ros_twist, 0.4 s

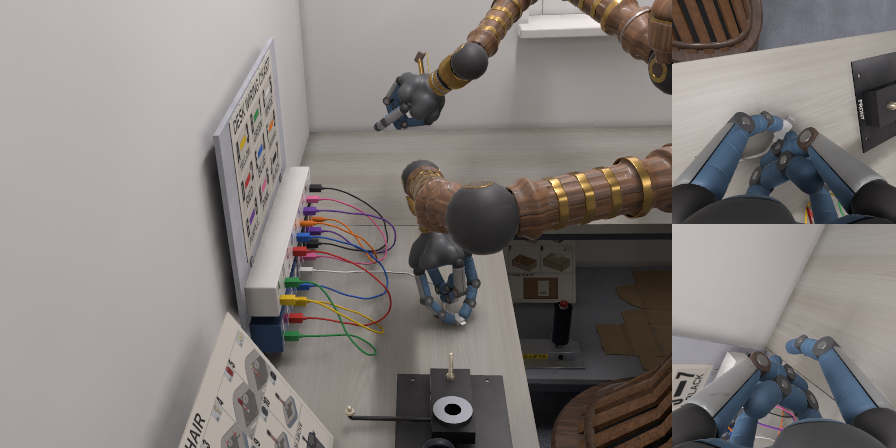R 732 -322 243, 73 -26 -63, -59 22 -78, 0, tips 0 27 137, 17 0 179, 0 -26 93, -17 0 178. L 535 150 21, -27 36 -89, -54 71 45, 0, tips 0 -27 137, 16 0 177, 0 26 93, -15 -1 176. Base. Camera 508 1443 962, 17 -85 -49, -98 -17 -6

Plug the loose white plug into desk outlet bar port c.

right_twist: {linear: {x: 0.000, y: 0.000, z: 0.000}, angular: {x: 0.00, y: 0.00, z: 0.00}}
right_gripper: {position: 0.000}
right_thumb: {thumb_x: 0.000, thumb_y: 0.000, thumb_z: 0.000}
right_index: {index_x: 0.000, index_y: 0.000, index_z: 0.000}
right_middle: {middle_x: 0.000, middle_y: 0.000, middle_z: 0.000}
right_ring: {ring_x: 0.000, ring_y: 0.000, ring_z: 0.000}
left_twist: {linear: {x: 0.000, y: 0.000, z: 0.000}, angular: {x: 0.00, y: 0.00, z: 0.00}}
left_gripper: {position: 0.000}
left_thumb: {thumb_x: 0.000, thumb_y: 0.000, thumb_z: 0.000}
left_index: {index_x: 0.036, index_y: 0.001, index_z: 0.018}
left_middle: {middle_x: 0.000, middle_y: 0.000, middle_z: 0.000}
left_ring: {ring_x: -0.037, ring_y: 0.000, ring_z: 0.019}
cmd_vel: {linear: {x: 0.000, y: 0.000}, angular: {z: 0.000}}
